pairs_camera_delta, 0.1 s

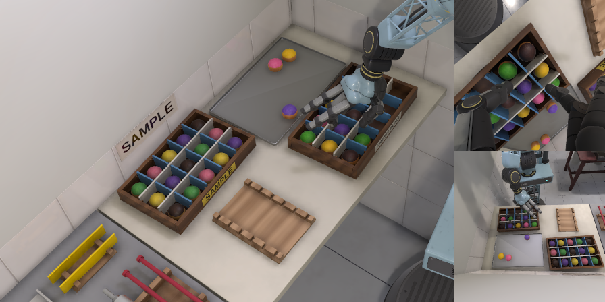R 338 -82 1840, -18 67 73, -97 1 -25, 63, tips 0 -45 176, 30 125 157, 0 42 178, -30 125 157. Base. Camera 1508, -13 -63 -77

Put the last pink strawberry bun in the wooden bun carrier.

position x=-24 y=-33 z=+23 rotation rx=-0.4 ry=-2.7 rz=-5.8 grip=+1 thumb thumb_x=+0 thumb_y=+0 thumb_z=+0 index index_x=+0 index_y=+0 index_z=+0 middle middle_x=+0 middle_y=+0 middle_z=+0 ring ring_x=+0 ring_y=-1 ring_z=+0
